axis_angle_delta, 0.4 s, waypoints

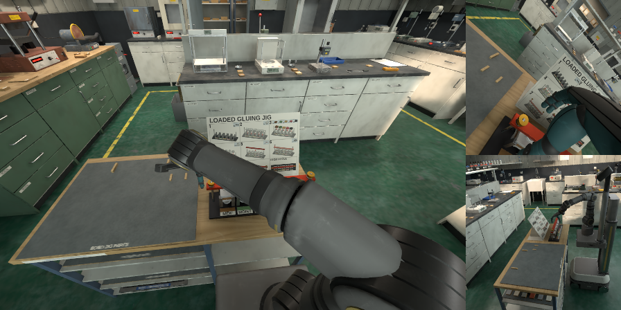R 383 201 239, 0 0 -100, 99 -16 0, 70, tips 12 -2 105, 18 80 105, 4 81 105. Base. Camera 22 150 633, 74 -8 -67, -10 -99 0

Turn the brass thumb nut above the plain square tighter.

position: -1.6 0.4 1.2; rotation: 0.00 0.08 1.00 6.0; gripper: 7.0; thumb: 0.0 -0.1 0.0; index: 0.0 0.0 0.0; middle: 0.0 0.0 0.0
